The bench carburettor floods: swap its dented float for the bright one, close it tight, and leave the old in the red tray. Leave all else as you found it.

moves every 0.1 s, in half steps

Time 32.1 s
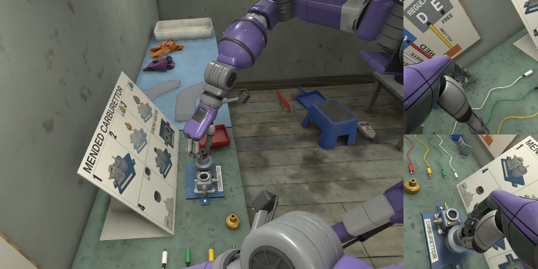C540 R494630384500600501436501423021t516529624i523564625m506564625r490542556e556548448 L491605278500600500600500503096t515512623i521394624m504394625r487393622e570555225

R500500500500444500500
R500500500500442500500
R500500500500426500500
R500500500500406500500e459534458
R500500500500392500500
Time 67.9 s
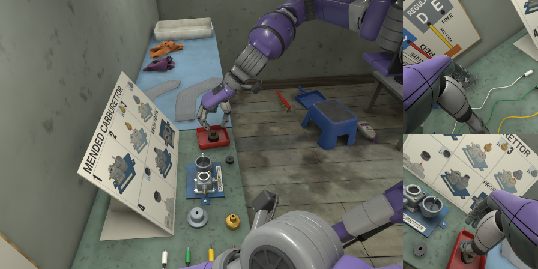C540 R505625406499600500401499488034t515522625i523571626m506572626r490540566e578552461 L491605278500600500600500503096t515512623i521394624m504394625r487393622e570555225

R512478397500478498500
R513486395500478500500
R511492394500478500500e433498464
R511496392498478500500e429498455
R511502392498478500500e428500449
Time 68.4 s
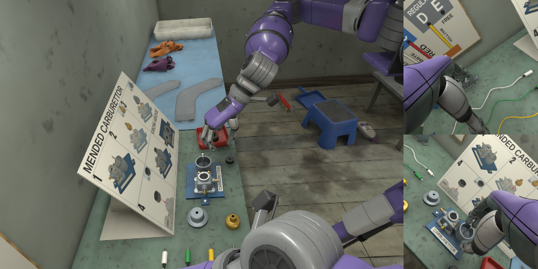C540 R508621378500600500405500468034t515522625i523571626m506572626r490540566e562552452 L491605278500600500600500503096t515512623i521394624m504394625r487393622e570555225

R513508395500478500500e427506440
R513514395500478500500e430512437
R513522395498478500500e435518432
R510530398498478500500
R507538412500478500500
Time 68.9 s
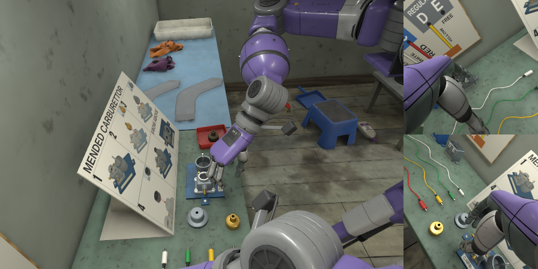C540 R511626351500600500413500450034t515522625i523571626m506572626r490540566e544555435 L491605278500600500600500503096t515512623i521394624m504394625r487393622e570555225

R509550428500480500500
R507552450500484502500
R505548474498490502500e490528476
R501532492498494500500
R500514500
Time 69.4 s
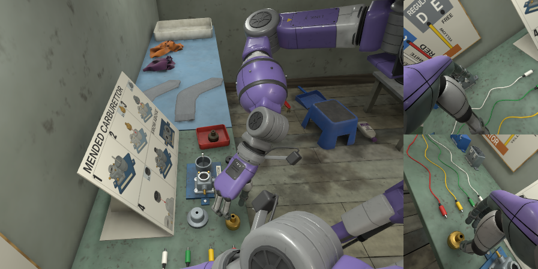C540 R513637340500600500420500440034t515522625i523571626m506572626r490540566e539563426 L491606278500600500600500503096t515512623i521394624m504394625r487393622e570555225

hold
hold
R498518498
R499534496
R500538498
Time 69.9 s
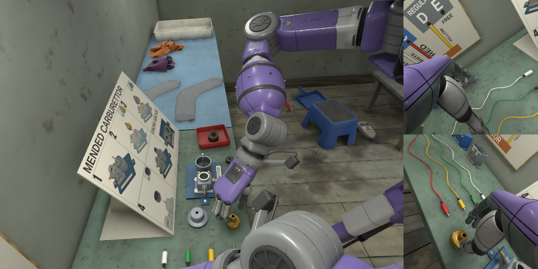C540 R513641339501600500420501440034t515522625i523571626m506572626r490540566e539565425 L491605278500600500600500503096t515512623i521394624m504394625r487393622e570555225

R500530500
R500516500
hold
R500500500
hold
Rt500503500i500495500m500496500
Rt500506500i500493500m500494500
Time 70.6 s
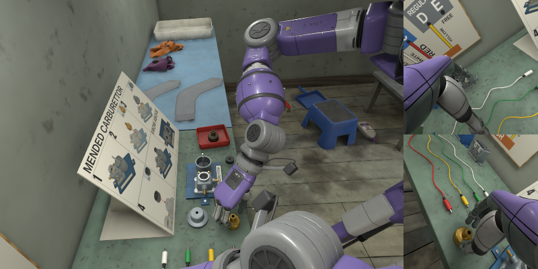C540 R513645339501600500420500440033t515523625i523570626m506571626r490540566e540568424 L491605278500600500600500503096t515512623i521394624m504394625r487393622e570555225

R500502500i500493500m500494500
Rt500505500i500493500m500494500
Rt500505500i500493500m500494500
Ri500493499m500494499
Rt500505500i500493499m500493499
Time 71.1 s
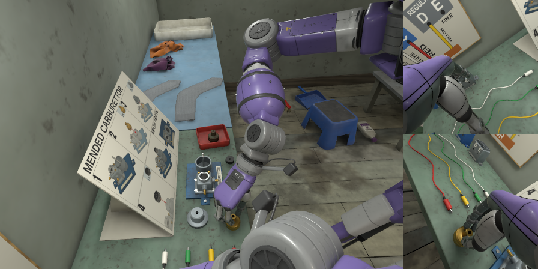C540 R513645339501600500420500440013t515531625i523558626m506561626r490540566e540568424 L491605278500600500600500503096t515512623i521394624m504394625r487393622e570555225

Rt500505500i500494500m500494500
Rt500500499i500499500m500495500
Rt500506498i499498499m500499499
Rt501512496i499496497m500497497r500500497
Rt501513496i499496498
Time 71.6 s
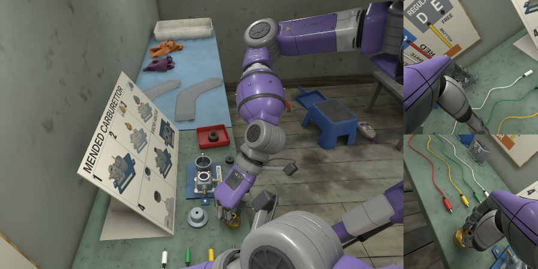C540 R513645339500600500420500440009t515533624i524555625m506557625r490540565e540568424 L491605278500600500600500503096t515512623i521394624m504394625r487393622e570555225

R500496500t501511497r500500497
R500482500500506500500m499495498r500500497
R498462502500514502500i499495498
R493438515500518500500i499494498r500500497e500466512
R489424530500520500500m500494497r500501497e504450525
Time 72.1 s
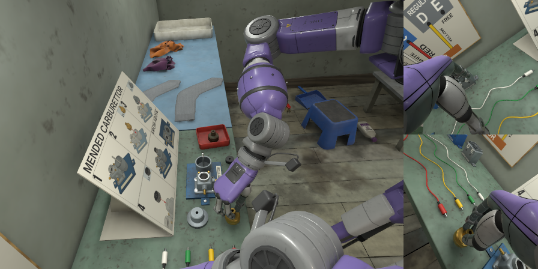C540 R512638341500600500416500446008t516534624i524555625m506558625r490540560e540565426 L491605278500600500600500503096t515512623i521394624m504394625r487393622e570555225

R478422553500520500500t500511497
R471434572502520500500t501512496i498494498m500493497r500501498
R464446587502520498500t501513496r500501498
R461456597500520498500e546464561
R460470601500520500500r500501499e549474555
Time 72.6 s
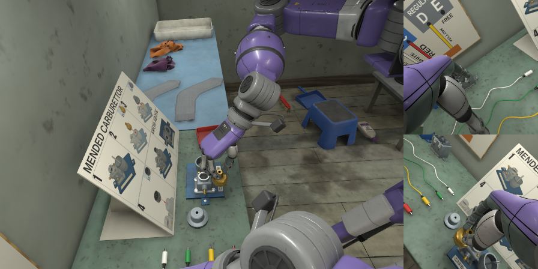C540 R504622359500600500407500462007t516534624i523555625m506558625r490542557e548554439 L491605278500600500600500503096t515512623i521394624m504394625r487393622e570555225

R460478601500520500500e550480551
R461486597500520500500e545486543
R466496587500518500500
R475506563502512500500
R485514536502508500500
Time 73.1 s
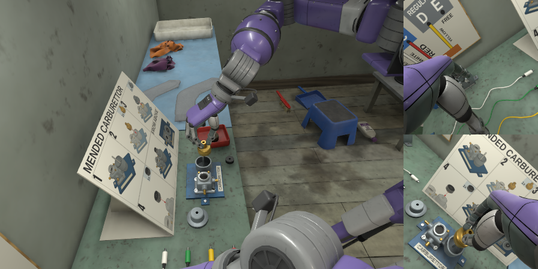C540 R495619382500600500403500477007t516534624i523555625m506558625r490543556e558551450 L491605278500600500600500503096t515512623i521394624m504394625r487393622e570555225

R494512513
hold
hold
hold
R498506498
R499510494
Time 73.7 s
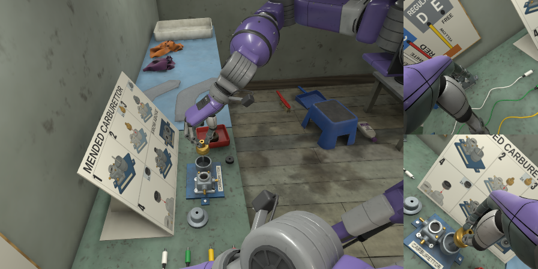C540 R494621384500600500402500479007t516534624i523555625m506558625r490543556e558552450 L491605278500600500600500503096t515512623i521394624m504394625r487393622e570555225

R499512496
R500510498
R500508500
R500510500t500512496i499493497
R500522500
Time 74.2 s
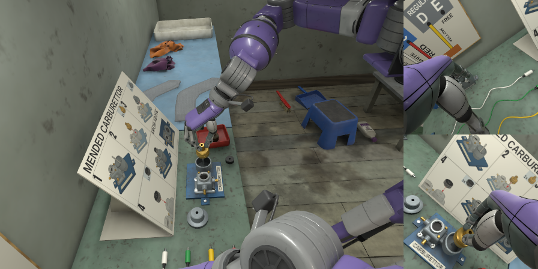C540 R494624383500600500402500479007t515534624i523555625m506558625r490543556e558553449 L491605278500600500600500503096t515512623i521394624m504394625r487393622e570555225

R500536500
R500548500
R500554500e492520490
R500546500
R500532500
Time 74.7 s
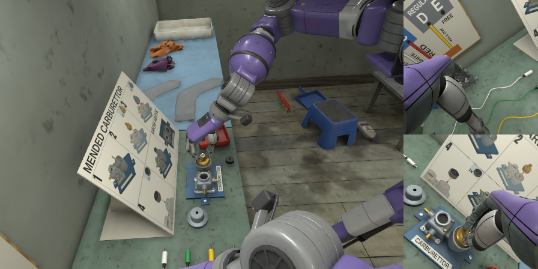C540 R494635383500600500402500479007t515534624i524554625m506558625r490543556e556558447 L491605278500600500600500503096t515512623i521394624m504394625r487393622e570555225

R500516500
hold
hold
hold
Rt500506498i499497499m500496498
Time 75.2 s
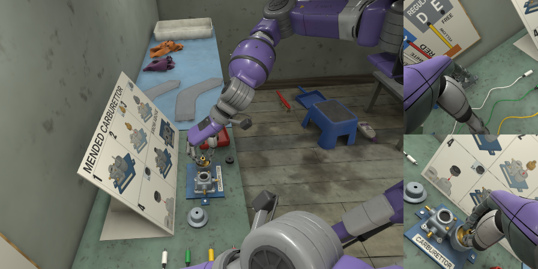C540 R494637383500600500402500479007t515534624i524554625m506558625r490543556e556559447 L491605278500600500600500503096t515512623i521394624m504394625r487393622e570555225

Rt500499500i500499500m500499500
Ri500501500m500501500
Rt500499500i500502500m500502500
Rt500499500i500503500m500503500
Rt500498500i500503500m500503500
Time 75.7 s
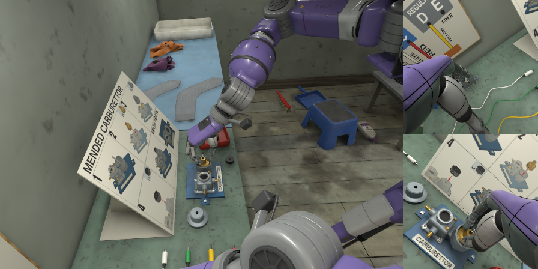C540 R494637383500600500402500479013t515531624i524557625m506560625r490543556e556559447 L491605278500600500600500503096t515512623i521394624m504394625r487393622e570555225

Rt500492500i500511500m500509500r500499504
Rt500487500i500516500m500513500r500499505
Rt500483500i500520500m500517500r500499505
Ri500515500m500513500r500499505
Rr500499505
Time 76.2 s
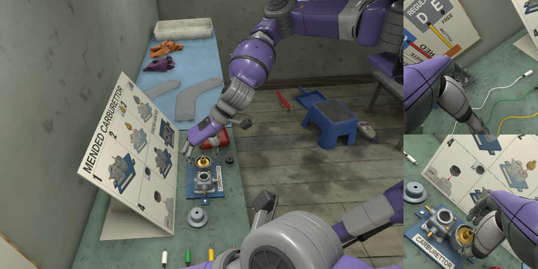C540 R494637383500600500402500479052t515513624i524580625m506580625r490541563e556559447 L491605278500600500600500503096t515512623i521394624m504394625r487393622e570555225

hold
hold
hold
R500490500
R500474500
R500458500
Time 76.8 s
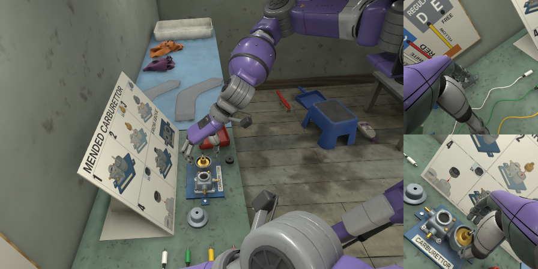C540 R494635383500600500402500479054t515512624i524581625m506581625r490541566e556558447 L491605278500600500600500503096t515512623i521394624m504394625r487393622e570555225

R499452496
R496458477
R492476452e466486472
R489490423
R487500404
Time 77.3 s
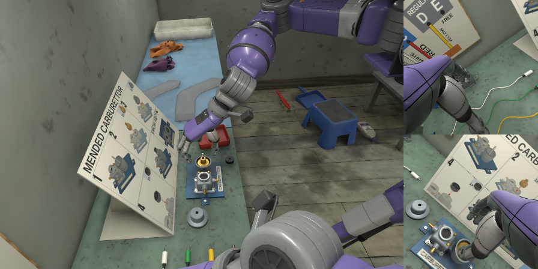C540 R493626374500600500402500479054t515512624i524581625m506581625r490541566e551555443 L491606278500600500600500503096t515512623i521394624m504394625r487393622e570555225

R486510396
R486520394e440520416
R488532405e450524418
R488544417e463532424
R492550440e476536441
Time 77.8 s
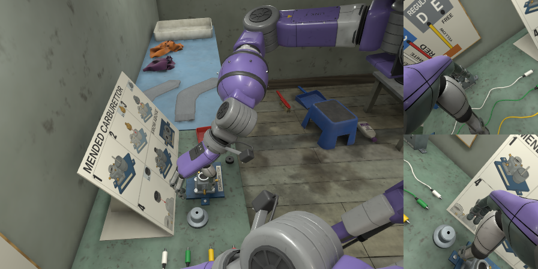C540 R490633349500600501402501479054t515512624i524581625m506581625r490541566e537561422 L491605278500600500600500503096t515512623i521394624m504394625r487393622e570555225

R495544469e490528466
R500532490
R500514498
hold
hold
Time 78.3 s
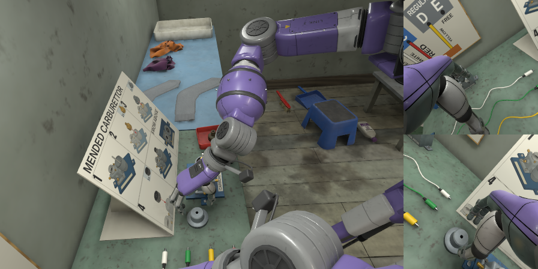C540 R489639344500600501402500479054t515512624i524581625m506581625r490541566e536565417 L491605278500600500600500503096t515512623i521394624m504394625r487393622e570555225

hold
R500510500
R500522498
R500532498
R500534500
R500528500
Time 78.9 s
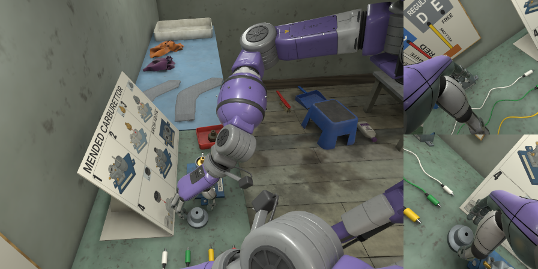C540 R489645344500600501402500479054t515512624i524581625m506581625r490541566e536569416 L491605278500600500600500503096t515512623i521394624m504394625r487393622e570555225

R500520500
hold
R500504500
hold
hold
Rt500506500i500495500m500495500
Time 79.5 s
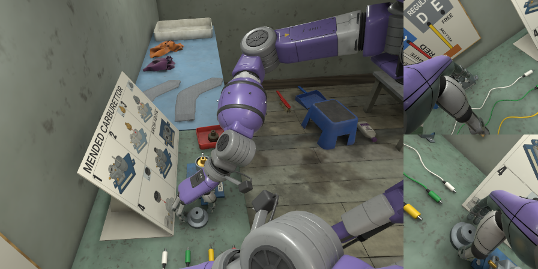C540 R489648344500600500402500479054t515512624i524581625m506581625r490541566e537571416 L491605278500600500600500503096t515512623i521394624m504394625r487393622e570555225

hold
R500500498t500505500i500495500m500495500
Rt500504500i500496500m500495500
Rt500504500i500496500m500495500
Rt500504500i500496500m500495500
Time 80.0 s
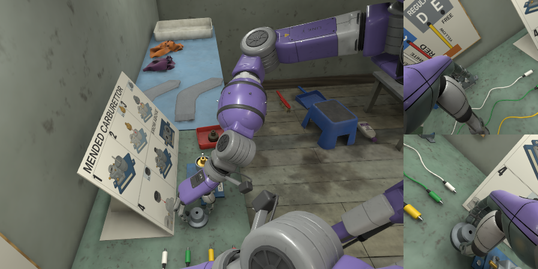C540 R489648344500600500402500479038t515520624i524573625m506572625r490541566e537571415 L491605278500600500600500503096t515512623i521394624m504394625r487393622e570555225

Rt500504500i500496500m500495500
Rt500504500i500496500m500495500
Rt500504500i500496500m500495500
Rt500499500i500496501m500501500
Ri500496501
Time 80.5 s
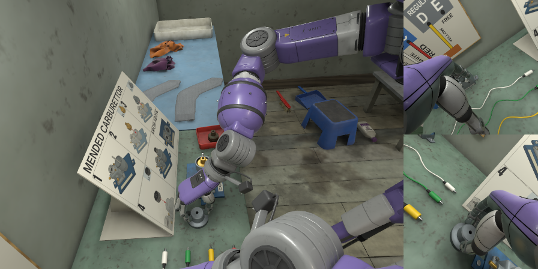C540 R489648344500600500402500479033t515521625i524568626m506569626r490541566e537571415 L491605278500600500600500503096t515512623i521394624m504394625r487393622e570555225

Rt500504499i499500500m500497499
Rt501511498i499499498m500494498r500500499
Rt501511498r500500497
R500492500500494500500t501511498i500496499m500494498
R500476500500482500500r500500497
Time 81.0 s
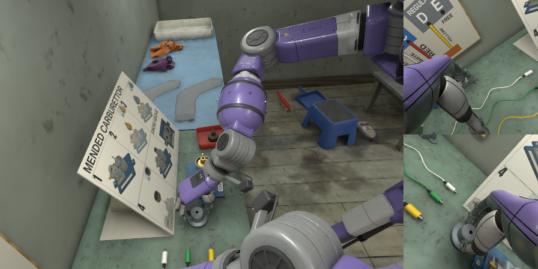C540 R490647344500600500403500476030t515523624i524568625m506568625r490541563e537570416 L491606278500600500600500503096t515512623i521394624m504394625r487393622e570555225

R501452506500470500500t500510498r500500497e501454529
R501432514498462500500e503436539
R503422529498460500500t500511498i499496499m500493498r500500497
R505422550500460498500t500512498
R510430569500460498500t500514497i499495499m500492498r500501497
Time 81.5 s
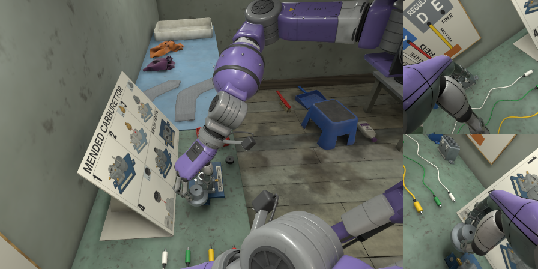C540 R490629351500600501416500445030t515524624i524567625m506568625r490541559e539555427 L491605278500600500600500503096t515512623i521394624m504394625r487393622e570555225

R512444583500460498500t501515497i499494499
R513458596500458498500r500501498
R513472600500460498500t501514497m500491497r500501498e556464563
R510482595498462500500e553486554
R508492591498464500500
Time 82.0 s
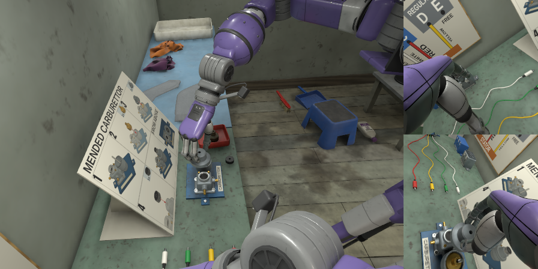C540 R493621375500600500441500419029t515524624i524567625m507569626r490542556e552545444 L491605278500600500600500503096t515512623i521394624m504394625r487393622e570555225

R510504571498470500500
R508514544500480500500
R502514521502488500500
R499508508
hold
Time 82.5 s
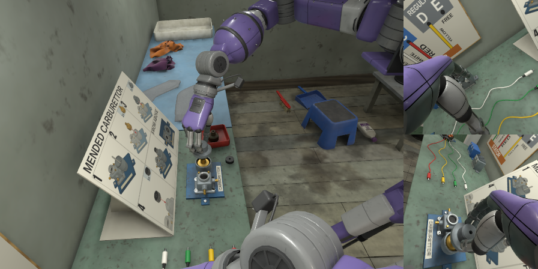C540 R494623384500600500452500412029t515524624i524567625m507569626r490542556e558550449 L491605278500600500600500503096t515512623i521394624m504394625r487393622e570555225

hold
hold
R502510498
R505518497
R505524497
R502522498
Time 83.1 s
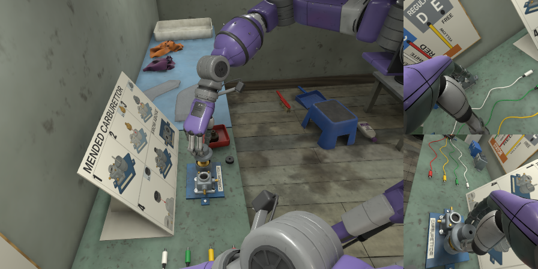C540 R495627383500600500452500412029t515524624i524567625m507569626r490542556e557551449 L491605278500600500600500503096t515512623i521394624m504394625r487393622e570555225

R500518500
R500512500
R500508500
R500510500
R500518500
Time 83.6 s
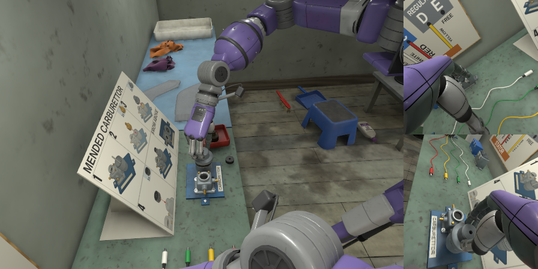C540 R495630383500600500452500412029t515524624i524567625m507569626r490542556e557552448 L491605278500600500600500503096t515512623i521394624m504394625r487393622e570555225

R500526500e493506495
R500526500
R500520500
hold
hold
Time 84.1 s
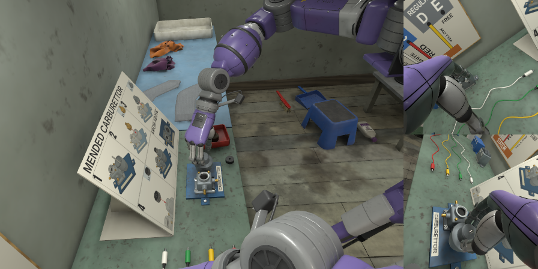C540 R495635383499600500452500412029t515524624i524567625m507569626r490542556e556554447 L491605278500600500600500503096t515512623i521394624m504394625r487393622e570555225

hold
R500502500t500507498i500497499m500495498
Rt501500500i500500501m500499500
Rt500499500i500501500m500501500
Rt500499500i500502500m500502500
Rt500499500i500503500m500502500
Rt500498500i500503500m500503500
Rt500494500i500507500m500506500r500499504
Rt500496500r500499505
Rr500499505
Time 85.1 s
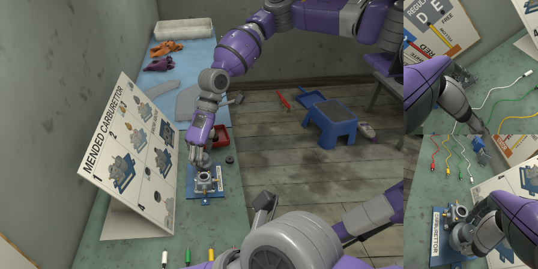C540 R495635383500600500452500412043t515517624i524575626m507576626r490541559e556554447 L491605278500600500600500503096t515512623i521394624m504394625r487393622e570555225

Rr500499506
R500490500500492498500r500499505
R500474500500480498500
R502460500500470500500r500500502
R508454503500464500500
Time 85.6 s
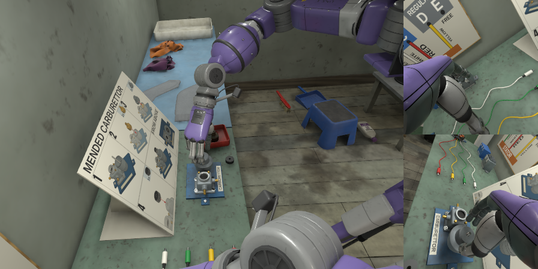C540 R495631383500600500463500407045t515517624i524577626m507577626r490540565e556554447 L491605278500600500600500503096t515512623i521394624m504394625r487393622e570555225

R524464514500460500500
R550478529498458500500
R570504539498460500500e539502529
R577528544500462500500e540506527
R572552539500462498500e527516517
